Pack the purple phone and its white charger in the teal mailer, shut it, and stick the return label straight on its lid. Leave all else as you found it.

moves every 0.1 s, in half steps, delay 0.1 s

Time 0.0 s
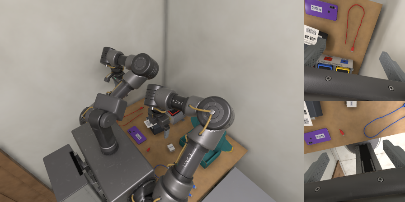C544 R504681385500600500560500420110e547601340 L446681463500600500439500580110e490607418

hold
B499500494
B495500479
B490500460
R500498494 L502498496 B486501445
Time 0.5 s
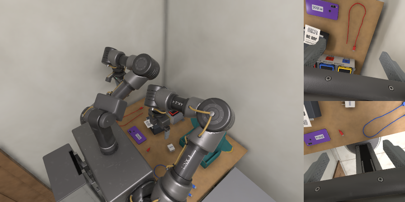C544 R505681383500600499558500418110e547601337 L450682463500600500442500582110e491607417

R501498492 L502496493 B486501442
B487501447
B490500462
B495500482
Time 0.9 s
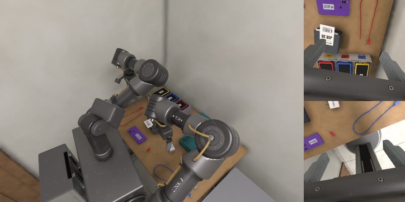C544 R507681368500600500544500410110e542601318 L466681456500600500456500590110e500607405

R498500507 L497502505
hold
hold
hold
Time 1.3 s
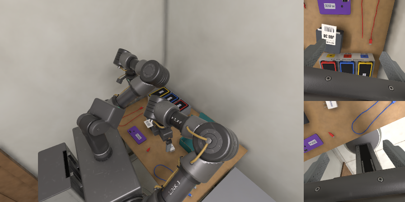C544 R507681368500600500543500410110e540601315 L467681457500600500457500590110e501607403

hold
R499500498
hold
hold
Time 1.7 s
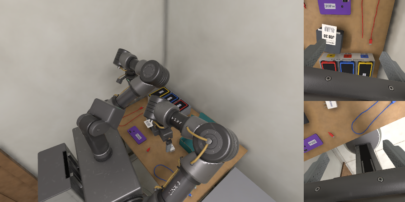C544 R507681368500600500543500410110e540601315 L467681456500600500457500590110e501607403

hold
hold
L498488510501508504500
L498474525502516512500
L496454548504530523500
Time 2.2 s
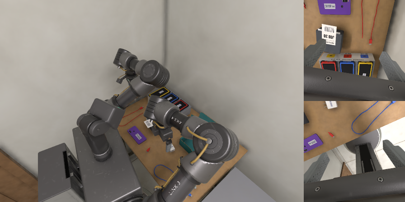C544 R507681368500600500543500410110e540601315 L467681457499600500459499591110e501607403

L496438564503540531500e493492501
L496422575505546540500e487484498
L497412579508546543500e487484498
L498404581509542548500e497496500
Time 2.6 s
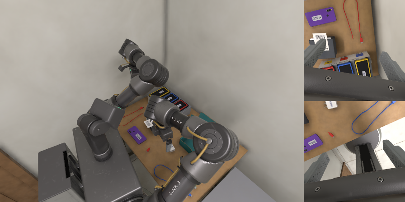C544 R507681368500600500543500410110e540601315 L467669468480598505483492598110e500605404

L501400578510538549500
L507396576513532552500
L510392573517526554500
L513386568520520554500
